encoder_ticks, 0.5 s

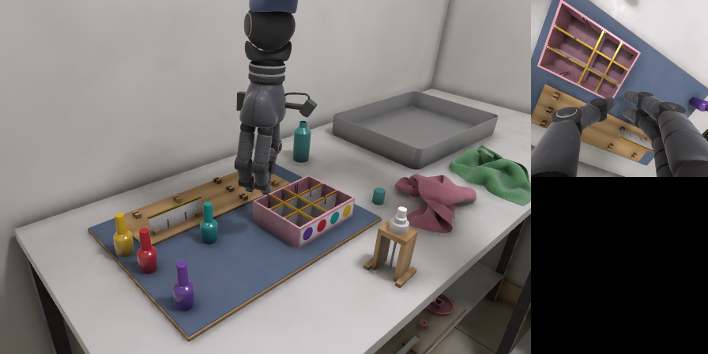R joints 110 13 -111 101 -67 19 40, 703 89 111, -6 5 -100, -75 65 8, 11, tips 0 -18 177, 15 16 178, -15 16 178. Torso joints 576. Camera 65 333 486, 82 -32 -48, -35 -93 3
3301,2190,780,3201,1288,2269,2502,11,0,-18,177,15,16,178,-15,16,178,576

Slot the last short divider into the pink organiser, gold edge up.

3336,2039,713,3056,1334,2356,2035,12,0,-17,176,15,15,177,-15,16,178,575
